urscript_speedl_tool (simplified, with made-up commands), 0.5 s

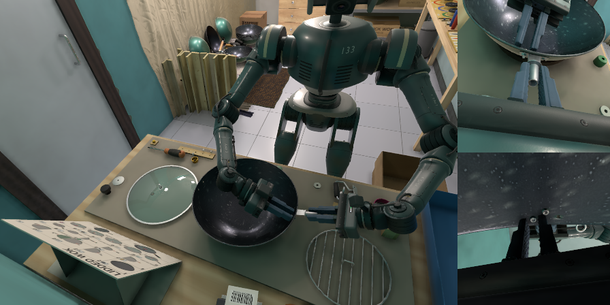R 112 650 394, 84 31 -44, 41 16 90, 15. L 180 643 383, -84 42 35, 39 1 92, 14. Base. Camera 748, -7 69 72, 100 10 0

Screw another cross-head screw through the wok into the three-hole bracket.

right: speedl(in_tool([-0.002, -0.001, 0.000, -0.01, 0.00, 0.01]), a=5)
right: rq_move(236)
left: speedl(in_tool([0.000, 0.000, 0.000, 0.00, 0.00, 0.00]), a=5)
left: rq_move(255)
set_base([0.000, 0.000, 0.000])
